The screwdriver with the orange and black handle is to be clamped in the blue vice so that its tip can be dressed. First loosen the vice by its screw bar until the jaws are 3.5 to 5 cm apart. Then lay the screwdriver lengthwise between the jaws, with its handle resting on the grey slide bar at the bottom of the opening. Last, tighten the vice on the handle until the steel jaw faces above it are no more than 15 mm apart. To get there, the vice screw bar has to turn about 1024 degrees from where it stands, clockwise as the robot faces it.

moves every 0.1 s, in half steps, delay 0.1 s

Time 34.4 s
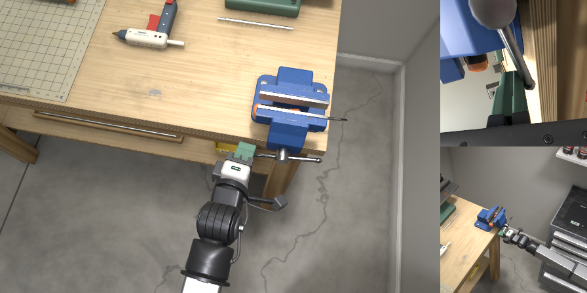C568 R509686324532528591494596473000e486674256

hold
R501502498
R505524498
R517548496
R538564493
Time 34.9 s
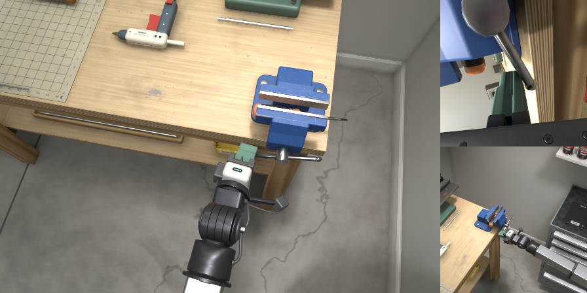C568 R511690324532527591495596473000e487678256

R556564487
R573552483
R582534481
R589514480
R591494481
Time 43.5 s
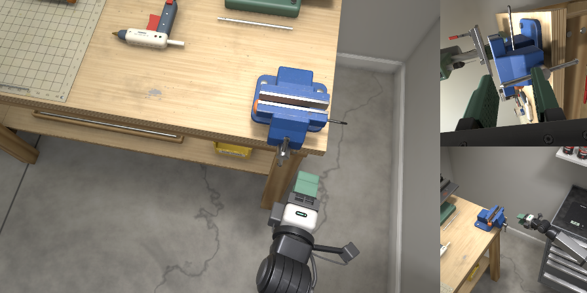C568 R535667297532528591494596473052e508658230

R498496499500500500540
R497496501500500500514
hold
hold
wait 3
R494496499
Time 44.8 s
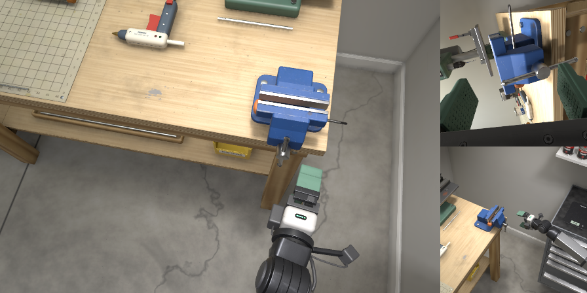C568 R534667297532528591494596473093e508657230

hold
hold
hold
hold
hold
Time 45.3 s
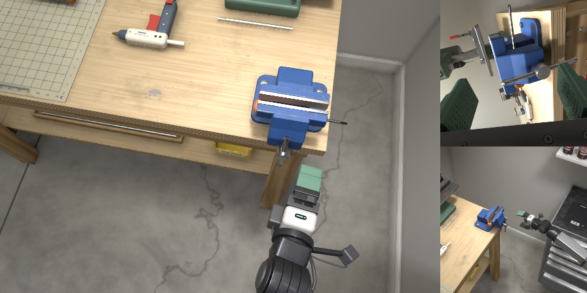C568 R534667297532528591494596473093e508657230

done
